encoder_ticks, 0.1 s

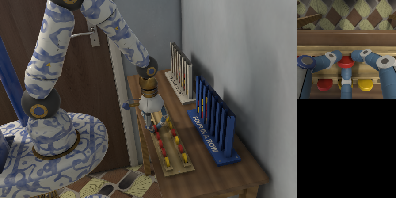R joints 0 22 7 129 -5 29 -49, 405 41 794, 0 0 -100, 49 87 1, 19, tips 0 -17 146, 15 9 146, -16 9 146. Torso joints 450. Base. Camera 287 -728 1425, 12 83 -54, 98 -20 -9
2044,2294,2127,3521,1992,2376,1487,19,0,-17,146,15,9,146,-16,9,146,450,0,0,2048

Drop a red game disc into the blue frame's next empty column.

2039,2297,2124,3522,1989,2372,1493,13,0,-13,147,13,8,146,-13,8,146,450,0,0,2048
